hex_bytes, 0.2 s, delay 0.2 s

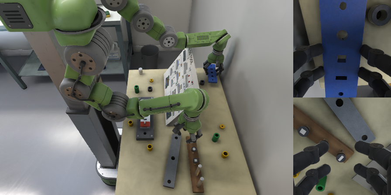R 140 776 416, 0 100 0, -64 0 77, 35, tips 18 -26 146, 18 25 146, -18 25 146, -18 -26 147. L 380 871 920, 0 100 0, -99 0 14, 45, tips 18 30 146, 18 -31 146, -18 -31 146, -18 30 146. Base. Camera 927, -4 77 64, 100 5 0

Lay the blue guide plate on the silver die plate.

800800800800800800B9F80080080080080080080080080080080080080A801686800800800C1B800800800800800800800800800800800800800800800
